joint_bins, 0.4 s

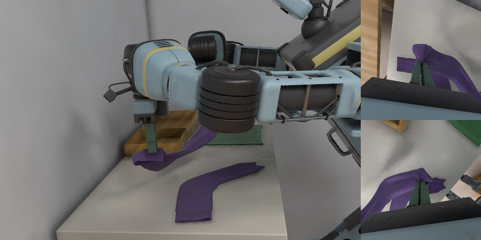R joints 128 25 -81 112 99 -99 140, 431 -67 924, -1 -1 -100, -79 -61 1, 2. L joints 129 36 -83 92 95 -100 58, 554 182 927, 0 0 -100, 2 -100 0, 4. Torso joints 313. Base. Camera 355 1068 1206, 14 -96 -24, -99 -12 -8

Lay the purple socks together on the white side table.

111 119 114 155 107 142 160 0 108 155 124 174 114 144 146 7 128 128 128 128
